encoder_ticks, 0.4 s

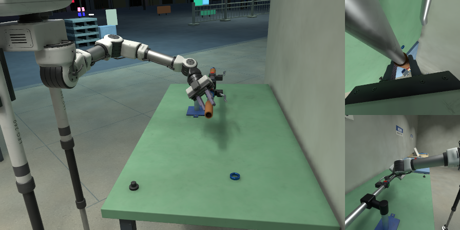R joints -83 97 107 92 22 51 -47, 757 181 152, 41 -73 -54, 78 -2 63, 31. Torso joints 657. Base. Camera 794 -946 578, -15 91 -38, 99 15 -4
1103,3153,3261,3095,2297,2626,1517,31,657,0,0,2048

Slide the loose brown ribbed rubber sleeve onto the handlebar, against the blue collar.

1100,3137,3255,3076,2285,2648,1524,21,657,0,0,2048
